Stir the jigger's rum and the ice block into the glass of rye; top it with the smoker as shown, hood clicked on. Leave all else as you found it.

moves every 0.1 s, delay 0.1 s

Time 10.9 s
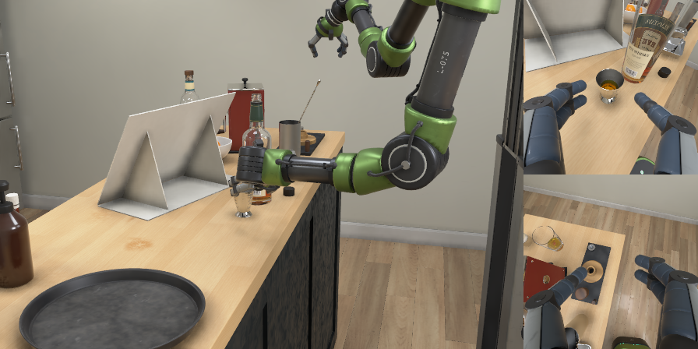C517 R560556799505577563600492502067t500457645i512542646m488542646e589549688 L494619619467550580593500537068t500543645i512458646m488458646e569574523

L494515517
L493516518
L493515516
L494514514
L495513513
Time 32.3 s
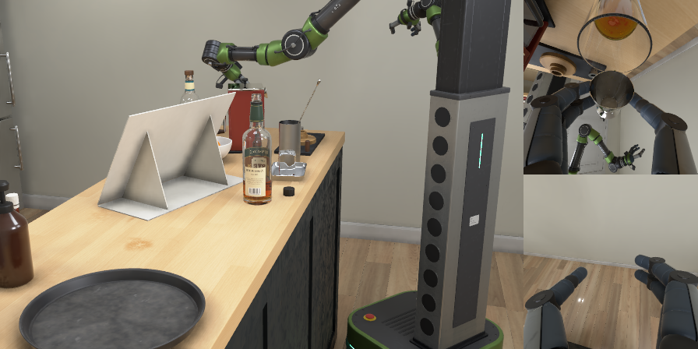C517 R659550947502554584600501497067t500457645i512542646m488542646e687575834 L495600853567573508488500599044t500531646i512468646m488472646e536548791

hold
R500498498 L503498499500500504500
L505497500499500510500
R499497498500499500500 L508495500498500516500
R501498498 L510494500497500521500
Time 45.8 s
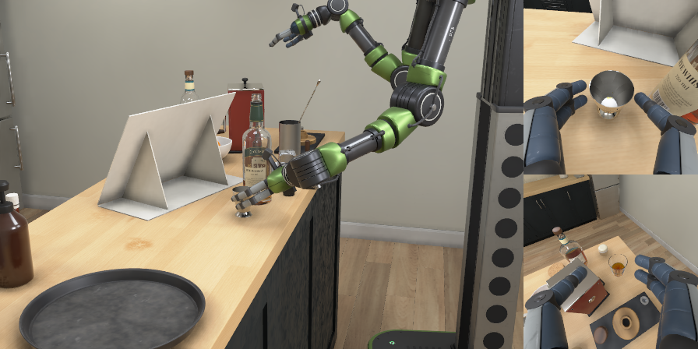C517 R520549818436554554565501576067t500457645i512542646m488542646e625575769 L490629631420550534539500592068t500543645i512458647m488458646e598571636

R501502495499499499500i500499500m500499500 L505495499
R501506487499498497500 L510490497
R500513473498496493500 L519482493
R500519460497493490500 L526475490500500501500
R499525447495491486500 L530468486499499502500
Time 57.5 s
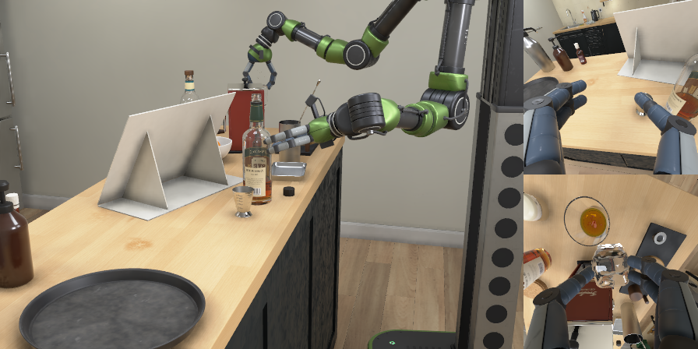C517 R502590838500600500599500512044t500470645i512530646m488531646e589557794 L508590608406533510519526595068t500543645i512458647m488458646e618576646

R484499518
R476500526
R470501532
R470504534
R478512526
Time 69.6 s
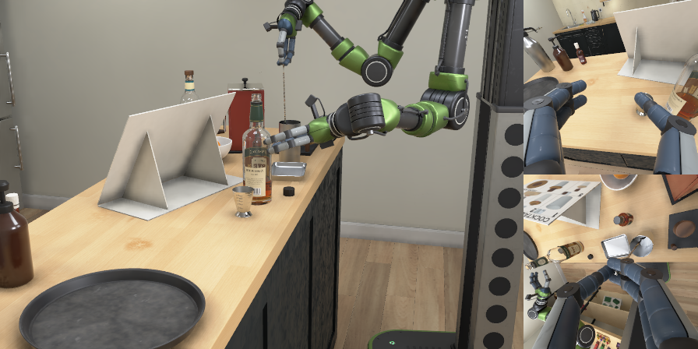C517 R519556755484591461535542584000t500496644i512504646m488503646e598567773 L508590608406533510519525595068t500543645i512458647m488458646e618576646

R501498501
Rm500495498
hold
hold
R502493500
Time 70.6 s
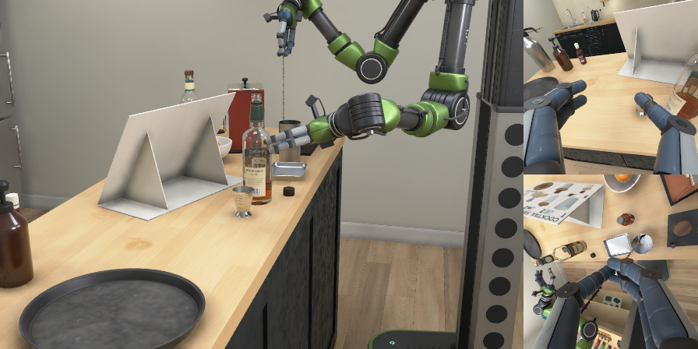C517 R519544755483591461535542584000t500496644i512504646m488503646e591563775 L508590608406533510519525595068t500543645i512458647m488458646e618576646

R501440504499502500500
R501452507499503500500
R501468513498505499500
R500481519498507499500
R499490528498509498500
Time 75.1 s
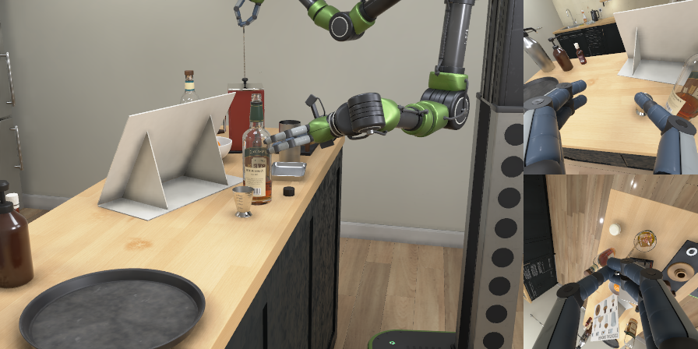C517 R485534860458591495590542510000t500496644i512504646m488503646e579535815 L508590608406533510519526595068t500543645i512458647m488458646e618576646

R502498499500502500500
R502499498500504500500
R502500498500506500500
R502501498500507501500
R503502498500508501500
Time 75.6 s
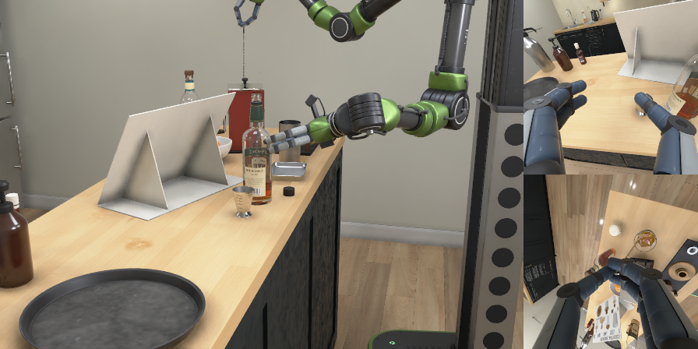C517 R485534860458591496590542507000t500496644i512504646m488503646e580536814 L508590608406533510519526595068t500543645i512458647m488458646e618576646

R503503499500508500500
R503504499500509500500
R502505499500509500500
R502507498501508500500
R502510497501507500500
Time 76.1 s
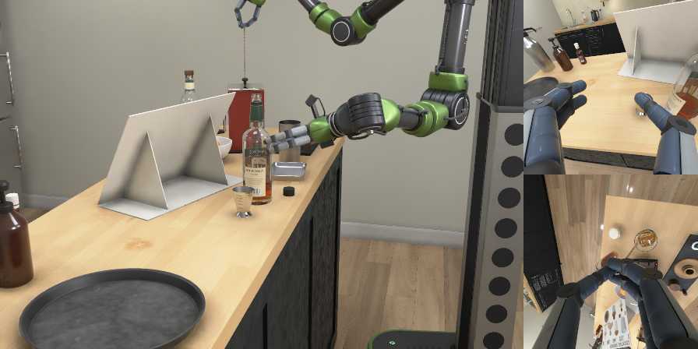C517 R486536860458591501590542496000t500496644i512504646m488503646e581540811 L508590608406533510519526595068t500543645i512458647m488458646e618576646

R502516497
R502522497500503500500
R502529497
R502534497
R502536498
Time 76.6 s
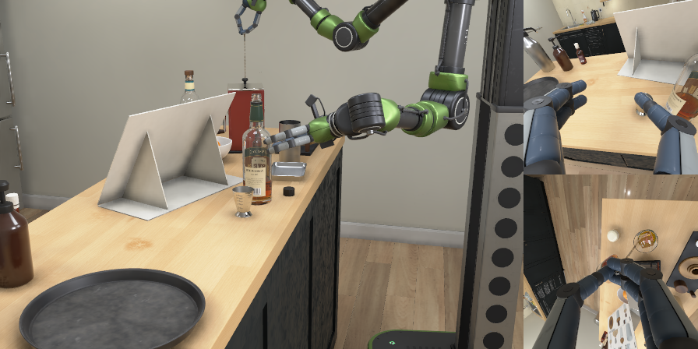C517 R486545859458591504590542492000t500496644i512504646m488503646e583545807 L508590608406533510519526595068t500543645i512458647m488458646e618576646

R502537498
R502532498
R502526497
R502516498
hold
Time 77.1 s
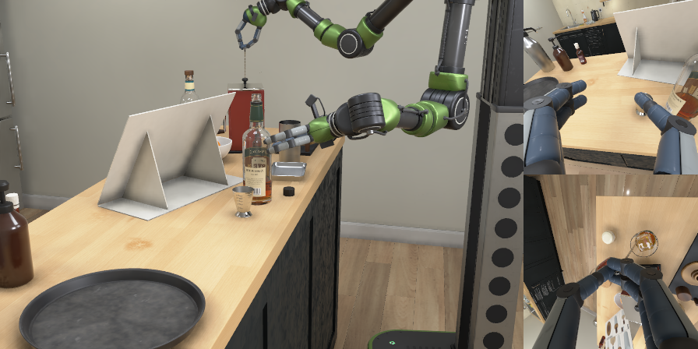C517 R486557858458591504590542492000t500496644i512504646m488503646e586549804 L508590608406533510519526595068t500543645i512458647m488458646e618576646

hold
hold
hold
R491499497
R486499496
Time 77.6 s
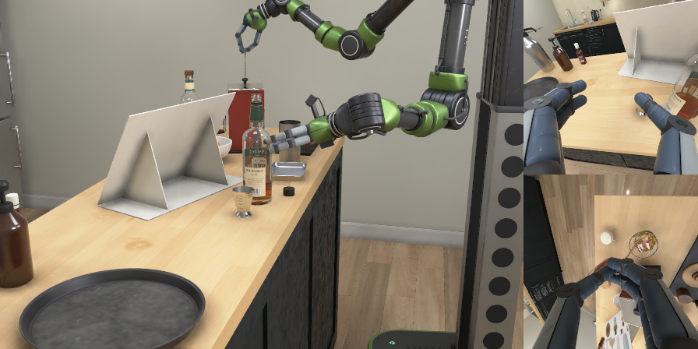C517 R486558858458591504590542492000t500496644i512504646m488503646e586550804 L508590608406533510519526595068t500543645i512458647m488458646e618576646

R499498499
R519498504
R525499505
R515499503
R492499497
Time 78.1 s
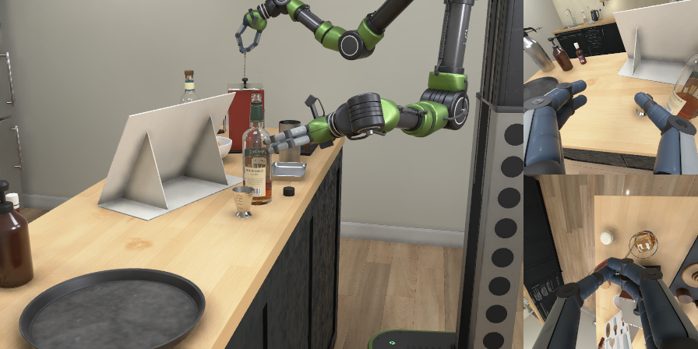C517 R489558859458590504590543492000t500496644i512504646m488503646e588551804 L508590608406533510519526595068t500543645i512458647m488458646e618576646

R475499493
R484499495
R505499500
R523499504
R526498505
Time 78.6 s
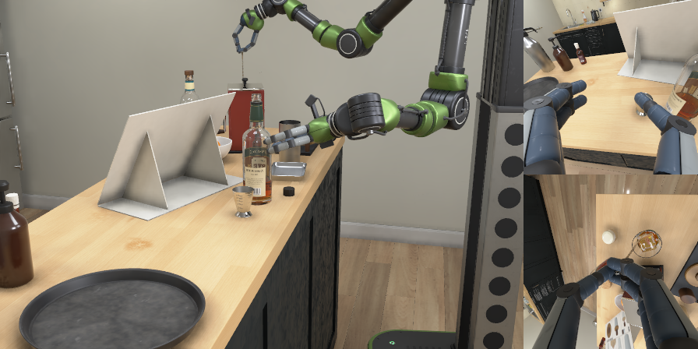C517 R485558858458591504590542492000t500496644i512504646m488503646e587550804 L508590608406534510519526595068t500543645i512458647m488458646e618576646

R505498501
R482499495
hold
R490499496
R513499502
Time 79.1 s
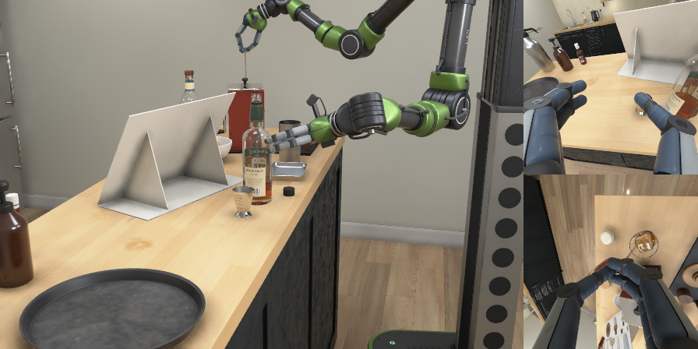C517 R484558858458591504590542492000t500496644i512504646m488503646e585548804 L508590608406533510519526595068t500543645i512458647m488458646e618576646

R528498506
R516498503
R494498498
R479499493
R479500493
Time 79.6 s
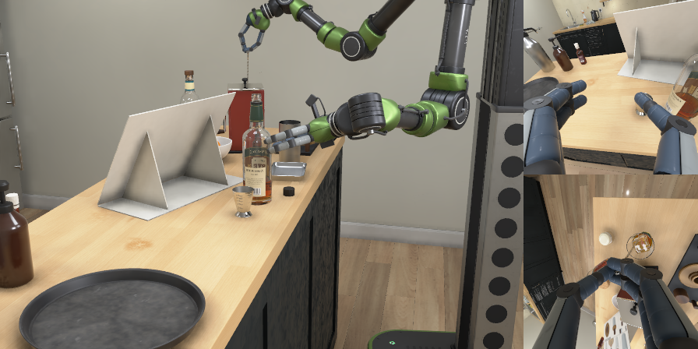C517 R486558859458590504590543492000t500496644i512504646m488503646e586549804 L509589608406533510519526595068t500543645i512458647m488458646e618576646

R502500500
R524499505
R524498505
R509498501
R486498495
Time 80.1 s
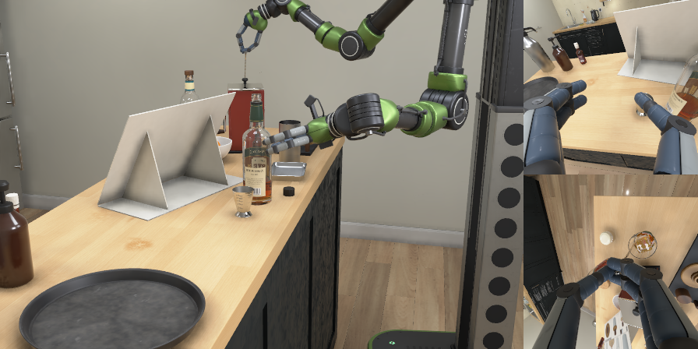C517 R489558859458591504590543492000t500496644i512504646m488503646e588551804 L508590608406533510519526595068t500543645i512458647m488458646e618576646

R474500492
R489499496
R513499502
R525499505
R521498504
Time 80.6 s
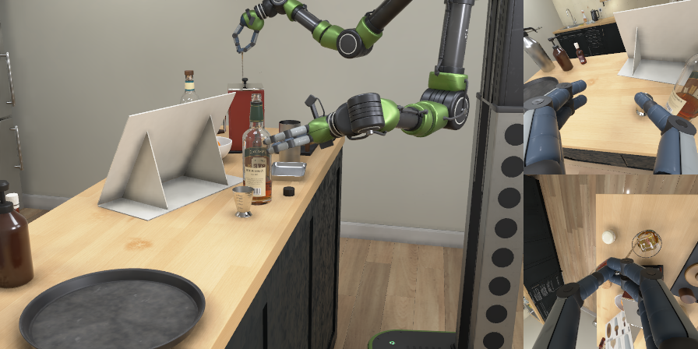C517 R487558859458591504590542492000t500496644i512504646m488503646e587550804 L507590608406534510519525595068t500543645i512458647m488458646e618576646

R497498499
R477499493
R480500494
R499500499
R520499504
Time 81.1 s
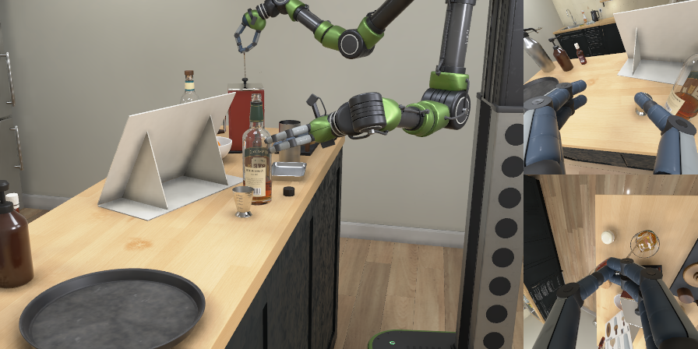C517 R484558858458591504590542492000t500496644i512504646m488503646e585549804 L508590608406533510519526595068t500543645i512458647m488458646e618576646

R527498506
R509497501
R486498495
R477499493
R486500495
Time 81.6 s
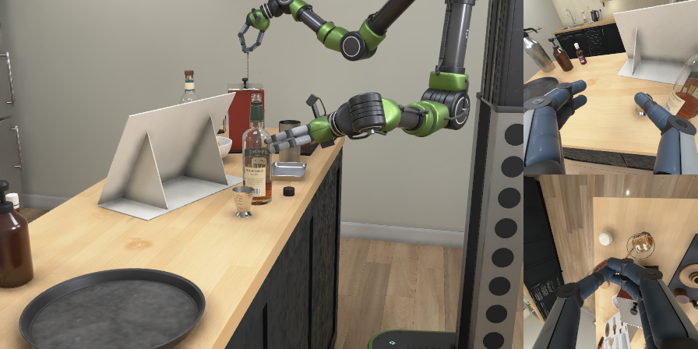C517 R485558858458591504590542492000t500496644i512503646m488503646e586549804 L509589608406533510519526595068t500543645i512458647m488458646e618576646

R510500502
R528499506
R520498504
R499497499
R480499493
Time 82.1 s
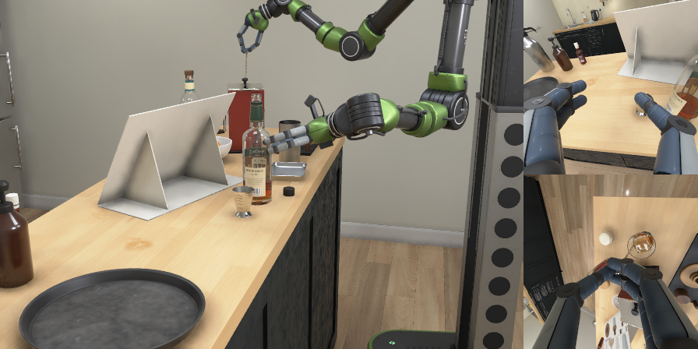C517 R489558859458590504590543492000t500496644i512504646m488503646e588551804 L508589608406533510519526595068t500543645i512458647m488458646e618576646

R476500493
R497500498
R520499504
hold
R513498502
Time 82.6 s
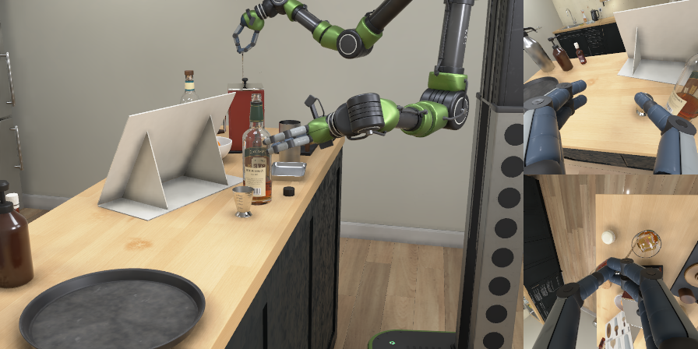C517 R486558859458591504590542492000t500496644i512503646m488503646e588551804 L507590608406534510519525595068t500543645i512458647m488458646e618576646

R490498497
R475499492
R486500495
R508499501
R523499505
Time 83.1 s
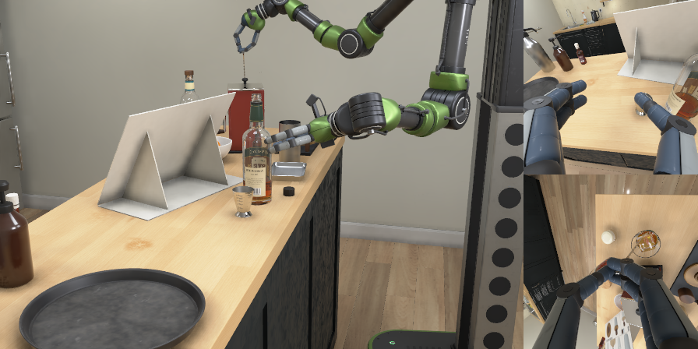C517 R483558858458591504590542492000t500496644i512503646m488503646e585549804 L508590608406533510519526595068t500543645i512458647m488458646e618576646

R523498505
R501498500
R480499494
R479499493
R495499497
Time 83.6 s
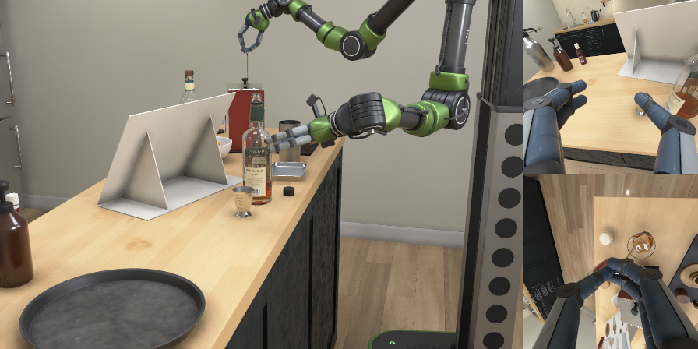C517 R484558858458591504590542492000t500496644i512503646m488503646e585549804 L508589608406533510519526595068t500543645i512458647m488458646e618576646

R517499503
R528499506
R513498502
R490498497
R478499493
